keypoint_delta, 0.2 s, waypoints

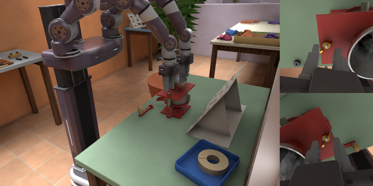R 127 440 939, 1 100 0, -76 1 -64, 29. L 231 440 1090, 0 100 0, -75 0 -66, 29. Base. Camera 622, -2 44 90, 100 4 0

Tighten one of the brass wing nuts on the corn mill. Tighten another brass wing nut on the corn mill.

R501500500457501517542500482 L502501498543500485457500518 B500500500
